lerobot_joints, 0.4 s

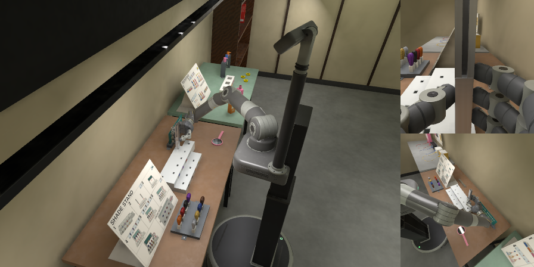R joints 50 87 32 62 -9 119 -86, 594 -69 985, -6 100 0, 100 6 -3, 14, tips 0 -24 175, 30 13 177, 0 14 178, -30 14 178. Torso joints 884. Base. Camera -116 1269 2100, 31 -75 -58, -92 -40 3
{"j1.pos": 49.7, "j2.pos": 87.5, "j3.pos": 32.2, "j4.pos": 62.0, "j5.pos": -8.7, "j6.pos": 119.5, "j7.pos": -85.8, "grip.pos": 9, "thumb_x.pos": 0.0, "thumb_y.pos": -24.0, "thumb_z.pos": 175.4, "index_x.pos": 30.3, "index_y.pos": 13.0, "index_z.pos": 177.3, "middle_x.pos": 0.0, "middle_y.pos": 13.6, "middle_z.pos": 177.6, "ring_x.pos": -30.3, "ring_y.pos": 14.2, "ring_z.pos": 178.1, "t1.pos": 883.6, "forward.pos": 0.0, "left.pos": 0.0, "turn_left.pos": 0.0}

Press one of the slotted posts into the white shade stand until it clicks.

{"j1.pos": 50.1, "j2.pos": 86.2, "j3.pos": 32.6, "j4.pos": 63.5, "j5.pos": -8.2, "j6.pos": 118.9, "j7.pos": -85.8, "grip.pos": 0, "thumb_x.pos": 0.0, "thumb_y.pos": -4.3, "thumb_z.pos": 167.6, "index_x.pos": 30.3, "index_y.pos": 3.3, "index_z.pos": 173.4, "middle_x.pos": 0.0, "middle_y.pos": 3.4, "middle_z.pos": 173.8, "ring_x.pos": -30.3, "ring_y.pos": 3.1, "ring_z.pos": 173.8, "t1.pos": 883.6, "forward.pos": -0.1, "left.pos": 0.0, "turn_left.pos": 0.0}
